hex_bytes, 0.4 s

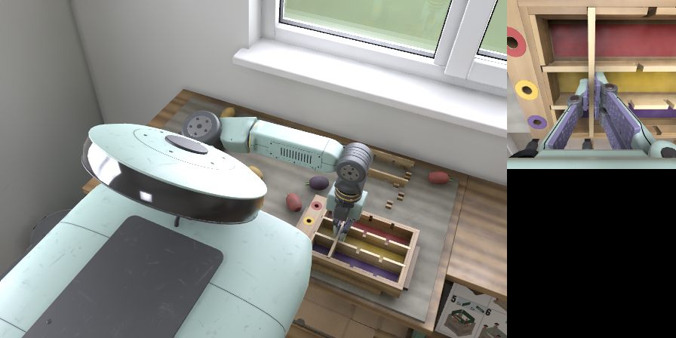R 226 966 747, 0 100 0, 90 0 -44, 6. Base. Camera 1014, 0 70 71, 100 0 0

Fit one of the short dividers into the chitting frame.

7FE7FF834800800800FFF800800800
